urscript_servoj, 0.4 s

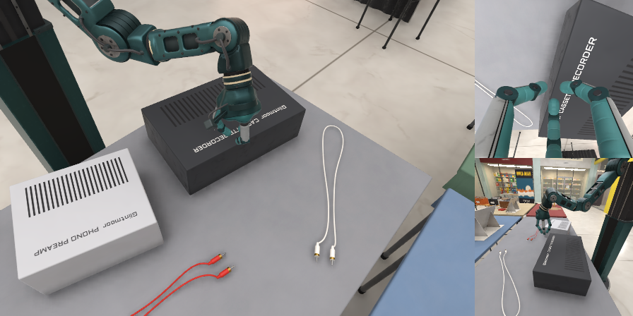R joints -17 40 71 -25 -87 -131, 604 126 997, -6 10 -99, -81 58 10, 24, tips 0 -21 152, 17 10 152, -18 10 152. Torso joints 780. Base. Camera 872 -319 1563, -31 53 -79, 83 56 6
servoj([-0.2929, 0.6900, 1.2440, -0.4368, -1.5204, -2.2816])
rq_move(213)
set_thumb([0.000, -0.021, 0.152])
set_index([0.017, 0.010, 0.152])
set_middle([-0.018, 0.010, 0.152])
set_torso([0.780])
set_base([0.000, 0.000, 0.0000])

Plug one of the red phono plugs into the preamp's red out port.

servoj([-0.1823, 0.6332, 1.3686, -0.2907, -1.4071, -2.6614])
set_index([0.018, 0.010, 0.152])
